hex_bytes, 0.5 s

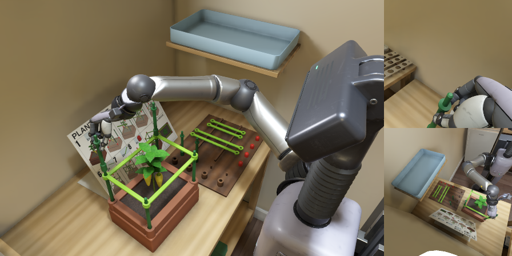R -240 541 557, -18 89 -42, -88 5 46, 1, tips 13 30 105, 14 50 105, 5 37 62, -8 30 55. Base. Camera 1657, 1 65 76, 100 -1 0

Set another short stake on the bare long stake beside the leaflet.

7AD80B8AC800800800FFF800800800800800800800800800800800800800800800
